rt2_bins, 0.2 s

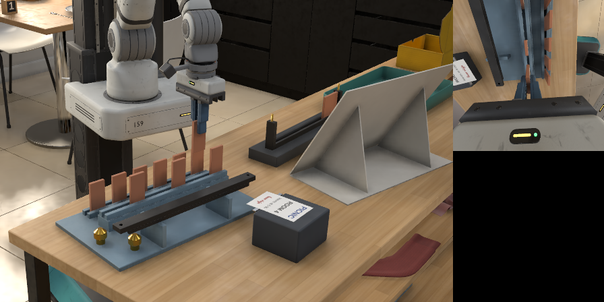R 536 -86 173, 0 0 -100, -99 -14 0, 6. Base. Camera 1706 -864 732, -74 54 -40, 58 82 4

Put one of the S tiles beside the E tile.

0 124 144 149 128 128 128 254 128 128 128
